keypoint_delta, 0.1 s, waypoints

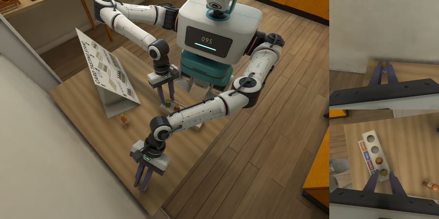R 7 622 413, 13 97 -22, -87 0 -49, 40. L -99 622 34, -32 77 -56, -87 0 50, 17. Base. Camera 718, -1 87 50, 100 1 0

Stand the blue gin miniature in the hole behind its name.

R499489502499500500499499500 L502487502514499491485499508 B500500500
